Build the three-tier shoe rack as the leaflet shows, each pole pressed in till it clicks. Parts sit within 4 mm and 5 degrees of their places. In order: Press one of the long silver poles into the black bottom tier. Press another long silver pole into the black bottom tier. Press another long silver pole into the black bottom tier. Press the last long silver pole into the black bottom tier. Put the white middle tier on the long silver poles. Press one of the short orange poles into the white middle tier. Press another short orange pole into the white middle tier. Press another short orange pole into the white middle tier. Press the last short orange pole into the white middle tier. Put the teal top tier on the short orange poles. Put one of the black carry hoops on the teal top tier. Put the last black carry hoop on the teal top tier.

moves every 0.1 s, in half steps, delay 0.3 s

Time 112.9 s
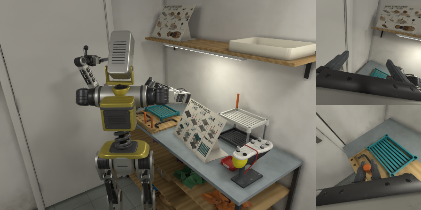C522 R480667710490566574599500513015e543643631 L399584688546507588588507453110e397648644

R591454443500524500500
R591454446500524500500
R593452447498524499500e552464447
R594450448497522500500
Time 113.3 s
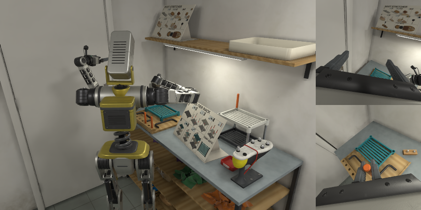C522 R499657698502567574600500497015e556639621 L399584688546507588588507453110e397648644

R595450451500522500500
R598452454500524500500
R600454458500524500500
R600456461500522500500
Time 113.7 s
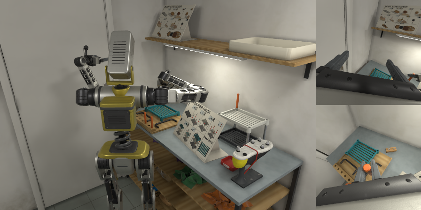C522 R522646685516567573598500478015e570630606 L399584688546507588588507453110e397648644

R602458465500522500500
R606462468500522500500
R611468475498524499500
R613474479498524499500
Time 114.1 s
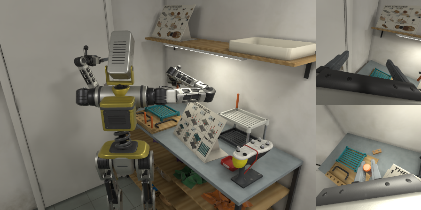C522 R540637677526566570593500464015e575625594 L399584688546507588588507453110e397648644

R613480482500522500500
R615488486500522500500
R617496487500522500500
R615502489500522500500
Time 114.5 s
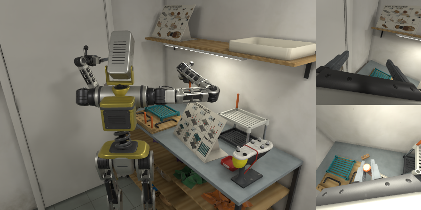C522 R567630671539567563585500447015e579618578 L399584688546507588588507453110e397648644

R615508483500522500500
R614512478501522498500
R610514467501524498500
R607516456500524500500e498492467
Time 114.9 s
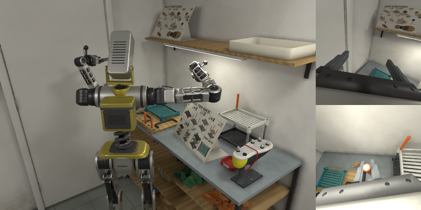C522 R588630669547567557577500436015e579616572 L399584688546507588588507453110e397648644

R598516444500522500500e496492461
R595514435500522500500
R591514427500522500500
R586516423500522500500
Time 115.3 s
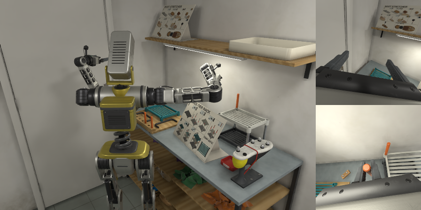C522 R612634661556567548565500424015e579614565 L399584688546507588588507453110e397648644

R585514422500522500500
R586512421498522499500
R588512422498522499500
R589512426500522500500
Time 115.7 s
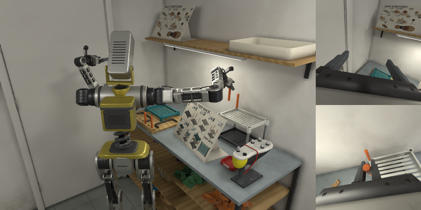C522 R631637645563567539552501414015e577610556 L399584688546507588588507453110e397648644

R591512430500522500500
R594512433500522500500
R595516438500520500500
R597518442501518498500
